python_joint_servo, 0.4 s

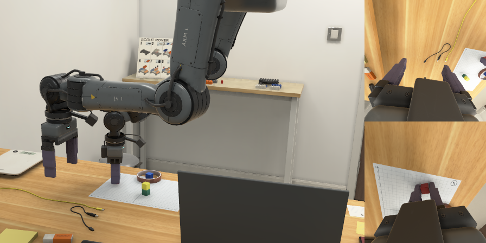R joints 12 0 -15 51 -7 -62 -2, 436 -160 18, 0 0 -100, 39 -92 0, 25. L joints 2 0 -13 90 3 -92 9, 434 162 181, 0 0 -100, 0 -100 0, 94. Torso joints 655. Base. Camera -206 1144 629, 29 -92 -27, -95 -31 2
right.servo_j([0.209, 0.001, -0.266, 0.887, -0.121, -1.080, -0.029])
right.gripper.move(0.025)
left.servo_j([0.028, -0.005, -0.224, 1.574, 0.061, -1.603, 0.163])
left.gripper.move(0.094)
torso.move(0.655)
base.move(0.000, 0.000, 0.000)

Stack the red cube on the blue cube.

right.servo_j([0.198, 0.001, -0.262, 0.912, -0.117, -1.095, -0.022])
right.gripper.move(0.011)
